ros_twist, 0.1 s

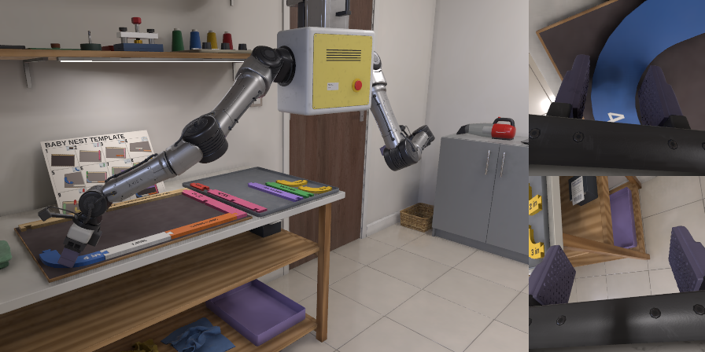R 107 -496 129, 74 38 -55, 14 -90 -42, 94. L 19 875 36, 19 45 -87, 92 -39 0, 50. Base. Camera -1086 964 513, 81 -52 -26, -55 -84 -1

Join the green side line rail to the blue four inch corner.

right_twist: {linear: {x: 0.000, y: 0.000, z: 0.000}, angular: {x: 0.00, y: 0.00, z: 0.00}}
right_gripper: {position: 0.094}
left_twist: {linear: {x: 0.056, y: -0.061, z: 0.116}, angular: {x: 0.00, y: 0.00, z: -0.09}}
left_gripper: {position: 0.050}
cmd_vel: {linear: {x: 0.000, y: 0.000}, angular: {z: 0.00}}
